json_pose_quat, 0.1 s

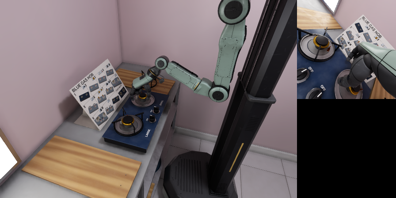R 485 -29 151, 1 -1 -100, 97 23 1, 46, tips 19 12 149, 20 100 150, 8 52 89, -13 48 79. Base. Camera 293 899 865, 12 -79 -61, -99 -16 1
{"arm": {"position": [0.485, -0.029, 0.151], "rotation": [0.009, 0.622, 0.783, 0.000], "gripper": 0.046, "thumb": [0.019, 0.012, 0.149], "index": [0.020, 0.100, 0.150], "middle": [0.008, 0.052, 0.089], "ring": [-0.013, 0.048, 0.079]}, "base": [0.000, 0.000, 0.000]}

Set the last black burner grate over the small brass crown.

{"arm": {"position": [0.491, -0.076, 0.150], "rotation": [0.009, 0.682, 0.732, -0.006], "index": [0.020, 0.101, 0.150], "middle": [0.008, 0.053, 0.088], "ring": [-0.013, 0.048, 0.080]}}
